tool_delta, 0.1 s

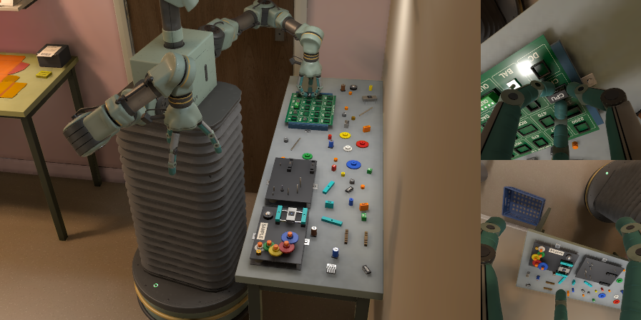R -176 843 1203, 0 100 0, 38 0 93, 142, tips 0 -82 147, 71 41 147, -71 41 147. L 231 1128 1996, -1 100 1, 20 -1 98, 19, tips 0 17 146, 15 -9 147, -15 -9 146. Base. Camera 1164, -3 59 81, 100 4 0

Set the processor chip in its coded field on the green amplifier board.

R500500500t500500500 L500500500500500500501t500500500i500500500m500500500 B500500500
